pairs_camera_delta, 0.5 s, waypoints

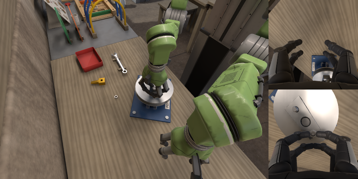R 78 10 589, 1 60 80, 74 53 -40, 12, tips 19 -14 130, 18 14 130, -18 6 130, -18 -6 130. L 136 190 408, 0 60 80, -98 -14 11, 62, tips 18 39 147, 18 -39 146, -18 -39 146, -18 39 146. Base. Camera 1416, 0 -60 -80

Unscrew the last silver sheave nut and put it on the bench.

R: position x=+18 y=+2 z=-2 rotation rx=-0.1 ry=-37.9 rz=-50.8 grip=-12 thumb thumb_x=+0 thumb_y=+6 thumb_z=-3 index index_x=+0 index_y=-8 index_z=-5 middle middle_x=+0 middle_y=-8 middle_z=-4 ring ring_x=+0 ring_y=+8 ring_z=-4 | L: position x=+0 y=+0 z=+0 grip=+1 thumb thumb_x=+0 thumb_y=+0 thumb_z=+0 index index_x=+0 index_y=+0 index_z=+0 middle middle_x=+0 middle_y=+0 middle_z=+0 ring ring_x=+0 ring_y=+0 ring_z=+0 | base forward=+0 left=+0 turn_left=+0.0
